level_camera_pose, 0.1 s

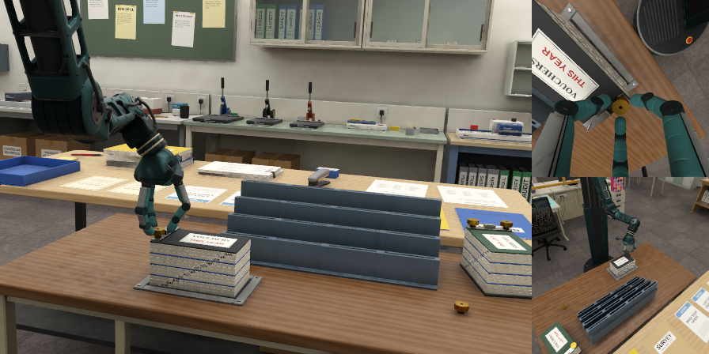R -210 327 1098, 0 100 -1, -100 0 -6, 35, tips 0 -26 152, 23 13 153, -23 13 152. Base. Camera 461, 1 19 98, 100 -4 0
R447582524500600499400500494035t500500500i500500500m500500500 B500500500

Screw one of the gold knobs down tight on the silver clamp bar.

R447582524499600500414499448035t500501500
